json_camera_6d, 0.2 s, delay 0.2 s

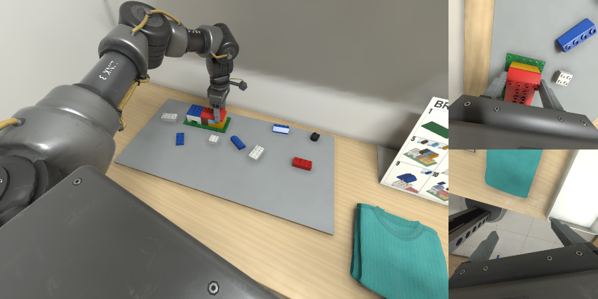R 486 256 206, 0 63 78, 100 -8 6, 110. L -17 -150 804, 0 63 78, -30 74 -60, 65. Base. Head 32 51. Camera 606, 0 -63 -78
{"right": {"position": [0.486, 0.256, 0.206], "rotation": [-0.098, -0.773, 0.627, 0.995, -0.077, 0.062], "gripper": 0.110}, "left": {"position": [-0.017, -0.150, 0.804], "rotation": [0.955, 0.235, -0.183, -0.298, 0.744, -0.598], "gripper": 0.065}, "base": [0.000, 0.000, 0.000], "head": [0.558, 0.891]}

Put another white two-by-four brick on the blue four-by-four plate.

{"right": {"position": [0.486, 0.256, 0.206], "rotation": [-0.099, -0.773, 0.627, 0.995, -0.077, 0.062], "gripper": 0.110}, "left": {"position": [-0.017, -0.156, 0.797], "rotation": [0.953, 0.238, -0.186, -0.302, 0.742, -0.598], "gripper": 0.074}, "base": [0.000, 0.000, 0.000], "head": [0.558, 0.891]}
